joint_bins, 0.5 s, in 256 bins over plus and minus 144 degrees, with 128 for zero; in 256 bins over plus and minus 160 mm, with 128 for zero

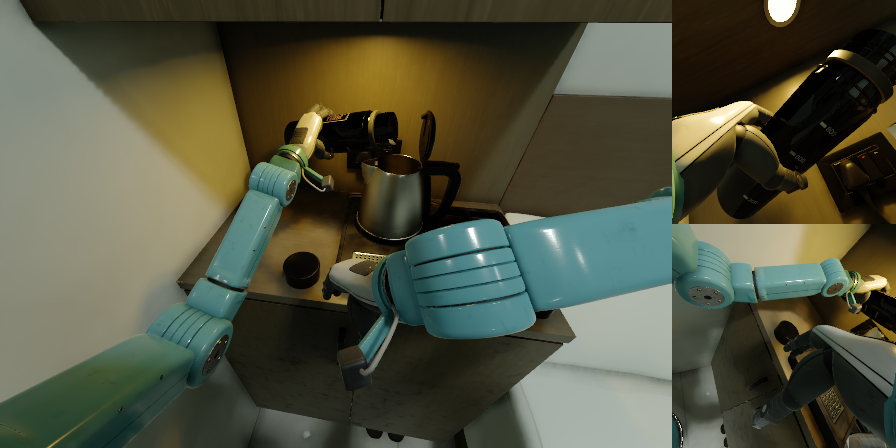R joints 104 22 -88 133 -119 78 -100, 355 26 95, -5 4 -100, 81 59 -2, 96, tips 15 -11 123, 21 104 125, 4 104 126. L joints 53 3 -14 81 3 -22 23, 754 121 212, 86 -32 -41, -45 -9 -89, 70, tips 13 -4 124, 21 -89 125, 4 -90 125. Torso joints 279. Camera 164 14 430, 77 12 -63, 16 -99 0

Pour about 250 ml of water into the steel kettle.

128 128 128 128 128 128 128 255 128 128 128 128 128 128 128 128 128 129 129 127 128 128 128 127 146 128 128 128 128 128 128 128 128 128 128
